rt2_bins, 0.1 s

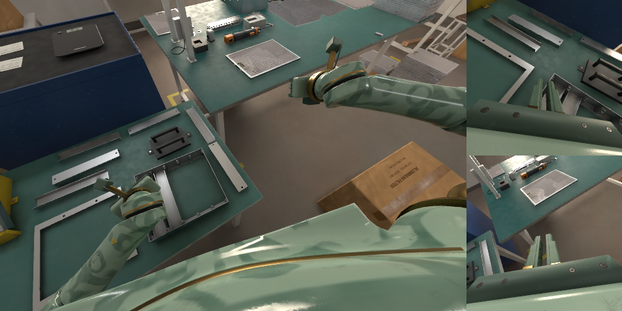R 524 -343 230, 80 -14 -58, -17 -99 0, 9. L 413 223 74, 65 44 -62, 56 -83 0, 9. Base. Head -17 59. Camera 148 -20 565, 49 -15 -86, -30 -95 0

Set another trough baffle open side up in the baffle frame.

0 128 128 128 128 128 128 233 132 139 128 128 128 142 233 128 128 128 128 128
